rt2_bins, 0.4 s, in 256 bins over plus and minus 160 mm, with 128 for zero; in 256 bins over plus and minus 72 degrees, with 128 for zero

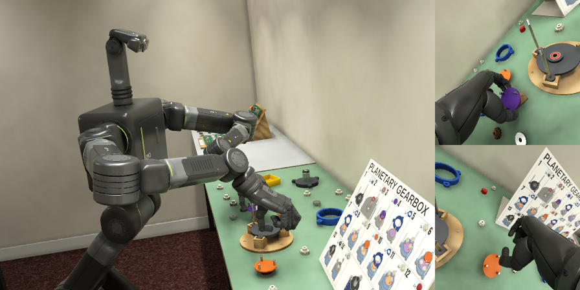R 498 -238 102, 0 0 -100, 100 9 0, 16, tips 17 25 107, 17 69 107, 6 44 74, -10 41 66, -21 39 60. L 381 61 52, 0 0 -100, -99 -15 0, 54, tips 15 -11 124, 24 -80 126, 6 -80 126, -10 -40 65, -21 -39 58. Base. Camera 669 -1317 628, -26 93 -24, 96 24 -12

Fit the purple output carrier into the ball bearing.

0 128 128 128 128 128 128 212 128 128 128 128 128 128 128 128 128 128 128 128 128 128 128 128 128 150 128 128 128 151 128 128 128 127 129 128 128 129 128 128 128 127 128 127 127 128 128 128
